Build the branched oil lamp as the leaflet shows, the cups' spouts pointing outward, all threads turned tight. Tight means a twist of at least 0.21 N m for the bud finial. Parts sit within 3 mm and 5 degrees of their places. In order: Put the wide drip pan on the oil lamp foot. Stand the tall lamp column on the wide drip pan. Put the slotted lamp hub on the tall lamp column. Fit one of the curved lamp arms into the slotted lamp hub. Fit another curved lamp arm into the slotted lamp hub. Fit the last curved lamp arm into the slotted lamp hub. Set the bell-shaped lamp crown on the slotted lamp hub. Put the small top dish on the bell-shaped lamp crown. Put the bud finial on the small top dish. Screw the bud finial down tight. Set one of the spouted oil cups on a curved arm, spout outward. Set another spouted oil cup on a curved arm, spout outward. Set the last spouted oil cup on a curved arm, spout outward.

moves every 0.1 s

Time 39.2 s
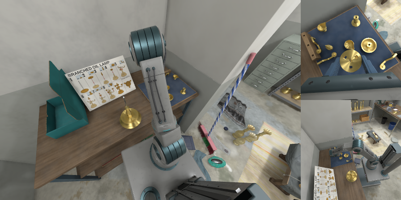C552 R516629404549587503505501400059e494533326 E475552

R449475467500520499500
R450475465500521500500
R452475461500521500500
R455475459499520500500
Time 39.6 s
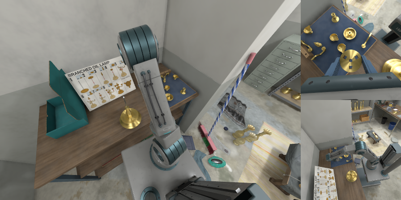C552 R494618389548587489476501403059e488531319 E475552

R456475457499520500500
R458475455500520500500
R459475453500520500500
R459475452499520500500
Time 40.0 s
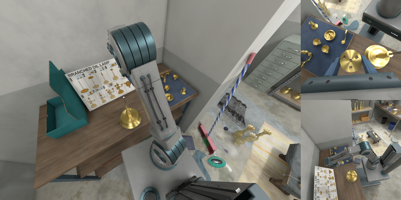C552 R476608371542587476449501414059e487527310 E475552

R459476453499520500500
R460477455499519499500
R463477458500518499500
R471482467500514500500
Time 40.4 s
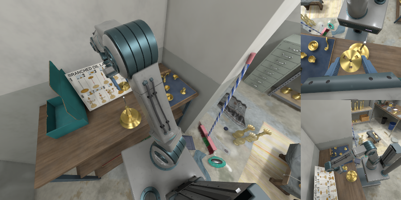C552 R461600354536587466430501429059e487525303 E475552

R481488478499509500500
R491494490
hold
R500499500500501500500
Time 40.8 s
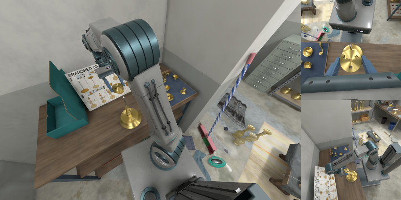C552 R454596346532587462422501437059e487524301 E475552

R500499500
hold
R501498498
R509499489
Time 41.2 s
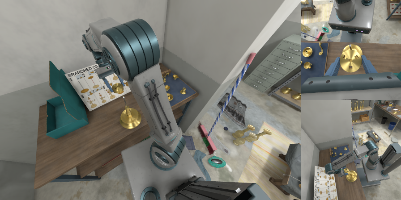C552 R454596346532587462422501437059e488524301 E475552

R516500481
R518501478
R514501482
R509501489
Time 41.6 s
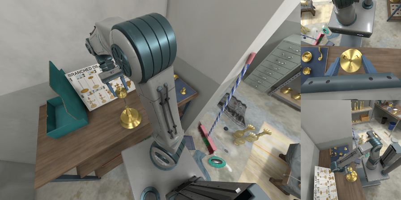C552 R461597338531587462422501438059e495520295 E475552

R505500494
R502501498
R500503500
R500504500
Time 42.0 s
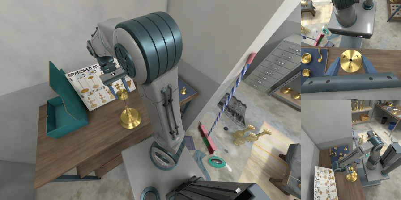C552 R462599337531587462422501437059e496520294 E475552

R500504500
R500503500
R500504501
hold
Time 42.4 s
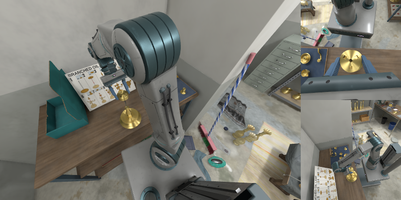C552 R462600336532587461422501437059e495520294 E475552

R500500500
hold
hold
R500508500
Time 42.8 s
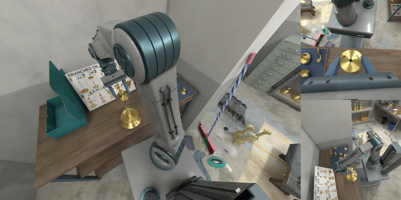C552 R462601336531587462422501437059e495520294 E475552

R500519500
R499533501
R499541500e483507508
R499543500
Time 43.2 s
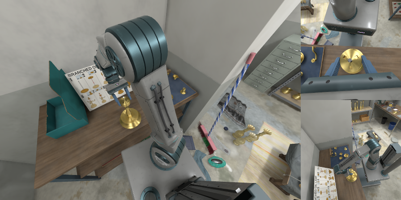C552 R462616336532587461422501437059e490522297 E475552

R499537500
R500525501
R500514500
R500505500
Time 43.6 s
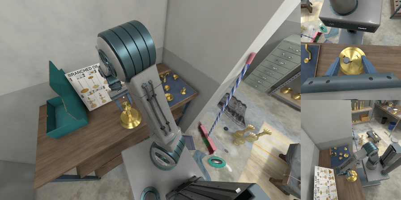C552 R462626336532587462422501437059e485524301 E475552

hold
hold
R500499500
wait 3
R500500500500500500519
hold
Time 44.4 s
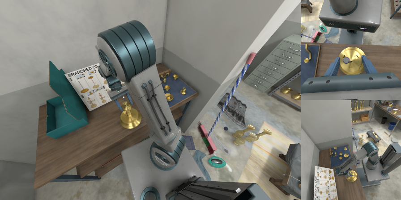C552 R462626336532587462422501437077e485524301 E475552

hold
hold
R499497502
R496490505
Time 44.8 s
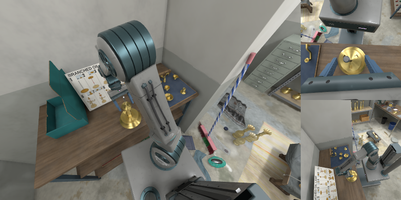C552 R461625337532587462422501437078e485524301 E475552

R493481513500500501500
R491473527501500502497
R494473543502500502500
R502485555504501503497
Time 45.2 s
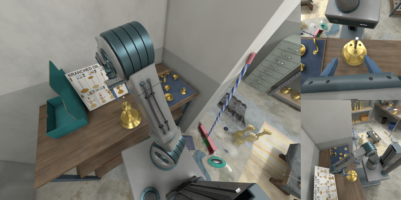C552 R459615351529589464422500438072e485525304 E475552

R511496562505502504493
R518501563506502505500
R522502563506502505495
R524503562506502505500
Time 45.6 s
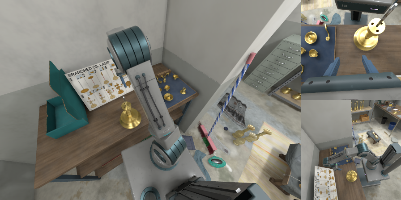C552 R467615377522593470420500440063e484531315 E475552

R526505561506501504496
R530507559507501504500
R534510556507502505496
R538514553507502505500
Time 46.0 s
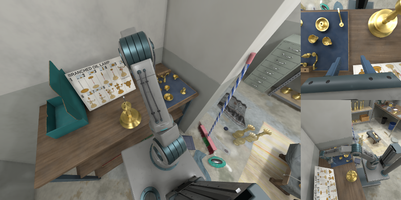C552 R480618401515596478419500442055e486538329 E475552

R540518550507502505496
R543521546507502504500
R545522543506502504496e517520528
R546523542506501504500e519522529
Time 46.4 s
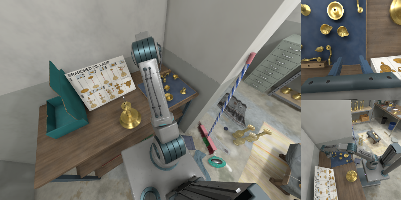C552 R499627420509599486417500444047e493546342 E475552

R545524543507501504496e523523529
R546523542507502505500e526526529
R545523541506502505496e528529528
R544523541506502504500
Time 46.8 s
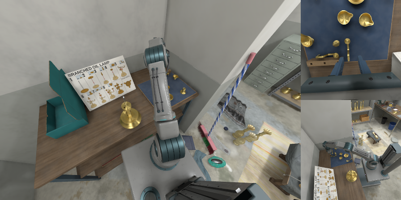C552 R516635435503600493416499446039e504557354 E475552

R539520536506502503500
R529515526505501502500
R517509516503500502500
R507504507502500501500
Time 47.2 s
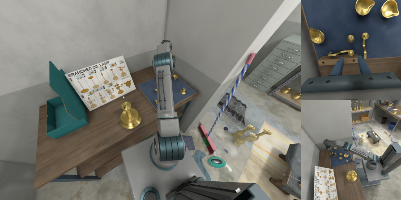C552 R528642447500600499415499447039e514569362 E475552

hold
hold
hold
R499508501
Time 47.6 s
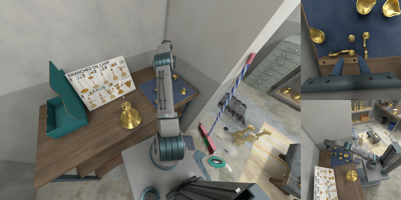C552 R529642447500600500415500447039e514569362 E475552

R497518500
R496529500
R497533500500499500500
R499529500
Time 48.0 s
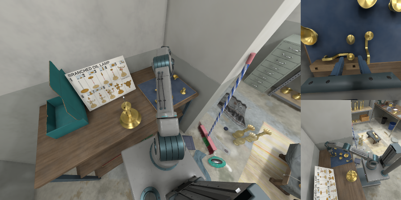C552 R528653447500600500416500447039e513572363 E475552

R500521500
R500510500
hold
hold
R500500500500500500461
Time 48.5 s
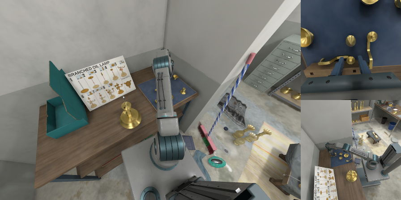C552 R528658447500600500416500446039e513574364 E475552

hold
hold
hold
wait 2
R501498497500503499500
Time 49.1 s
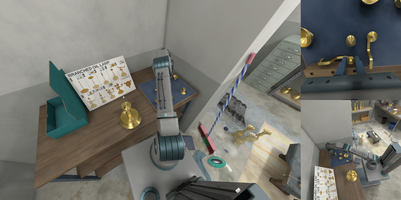C552 R528658448499600500416500446023e514575364 E475552

R503496495500507499500
R505496492500513500500
R507498489500517500500
R506501490500514500500
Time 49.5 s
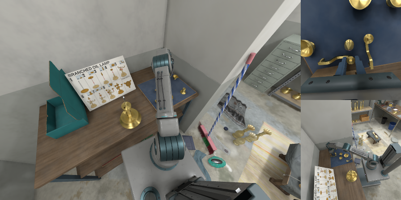C552 R530658444500600500408500462023e512571362 E475552

R504503493500509500500
R503503496499505500500
hold
hold
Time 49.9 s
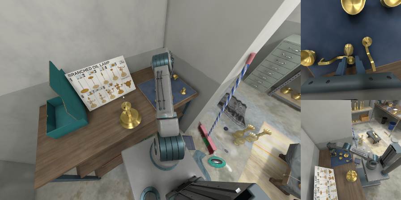C552 R531658442500600500405500470023e512569362 E475552

hold
R500500500501500500515
hold
R500500500500500500500
hold
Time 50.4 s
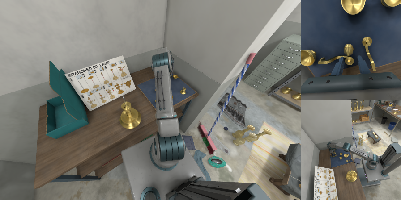C552 R531658442500600500405500470038e512569362 E475552

R500496500
R500488500
R502478501499493500500
R504468501498480499500
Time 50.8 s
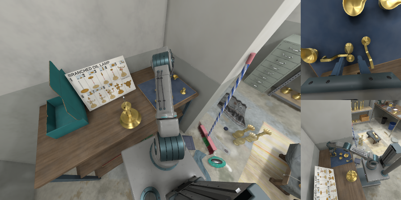C552 R531654442500600499406500466038e513568361 E475552

R507468502498469498496
R508476502497462497500
R510487502497459497500
R510494503497459496500
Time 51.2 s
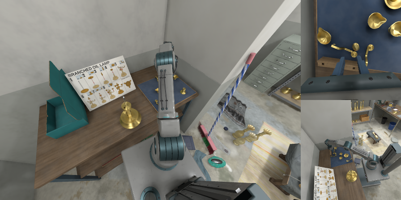C552 R534644443504600497430500429034e517566361 E475552

R510498503498459496495
R509502503498458495500e500500499
R509505503499458495500e499497498
R508506504500460495500
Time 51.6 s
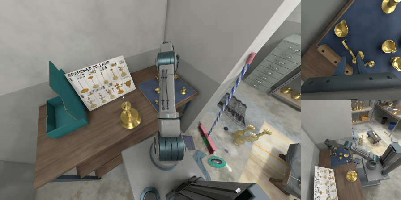C552 R538643444512599498484500401029e517566360 E475552

R508506504501466496497
R505505503501476498500
R503504501501486499500
hold
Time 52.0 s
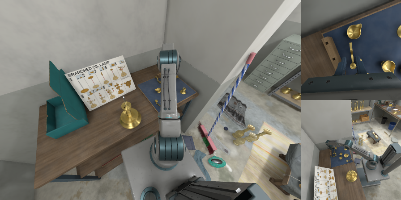C552 R541646446516599505529500404026e519564359 E475552

R500500500
R499499500500500500500
hold
R501505500
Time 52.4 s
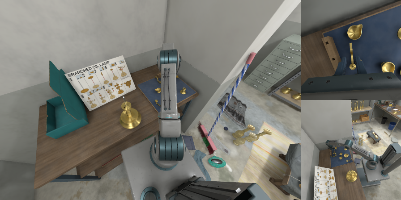C552 R541646446516598505530500405026e519563359 E475552

R502513500
R504522500
R505530500
R505531501
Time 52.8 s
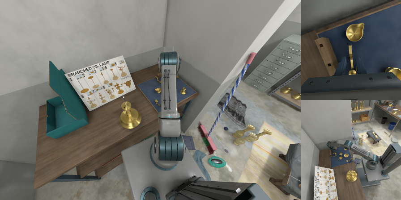C552 R543654446516599505530500405026e520567361 E475552

R504525501
R503515501
hold
R501501500
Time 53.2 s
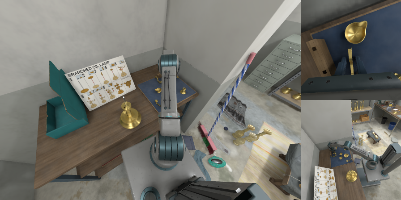C552 R544662446516599505530500405026e521571363 E475552

R500500500500500500474
hold
hold
hold
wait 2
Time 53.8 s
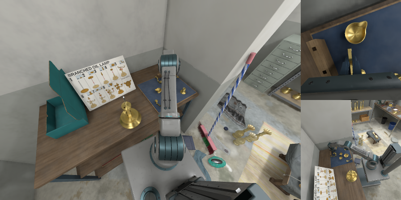C552 R544662446516599505530500405008e521571363 E475552

R500491500
R500479500
R500461500
R500449500500499500500
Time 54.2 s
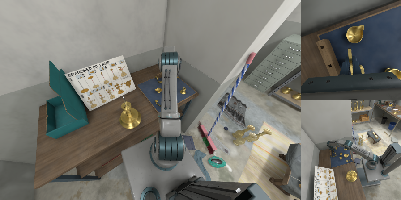C552 R544650446516598505530500405008e521567361 E475552

R501440500500497500500
R500438499500496500500
R498438495500496500500
R493441489500495500500
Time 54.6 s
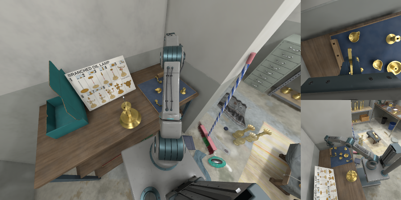C552 R543624444516598507535500406008e522558355 E475552

R486450475499493500500
R479463461499491500500e486454460
R474479450500491499500
R471491445500491500500
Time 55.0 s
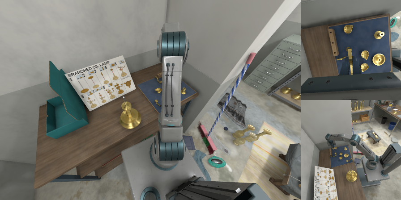C552 R534611428516598509547500412008e517540339 E475552

R471498444499491500500
R472499444499491500500
R471499444499491500500
R471499444499491500500
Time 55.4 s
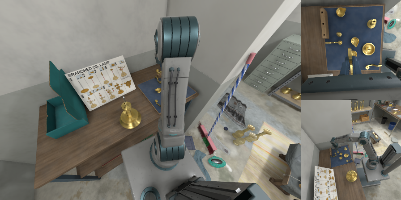C552 R523611407514598510557500418008e513525317 E475552

R471500444499492500500
R471500444500492500500
R471499444500491500500
R472499444499491500500
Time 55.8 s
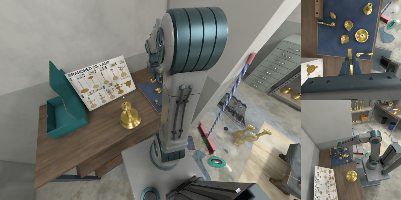C552 R510611383513598512567500426008e513518296 E475552

R472500445499491500500
R471500445499492500500
R469501446499492500500
R467502447499491500500
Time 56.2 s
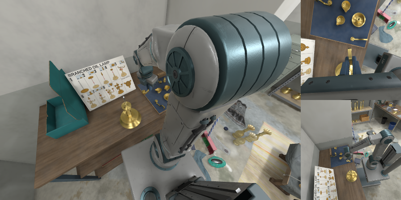C552 R496612357512598514577500436008e516516276 E475552

R464505450499491501500
R460507452499491501500
R456510456499491500500
R454512460499491500500
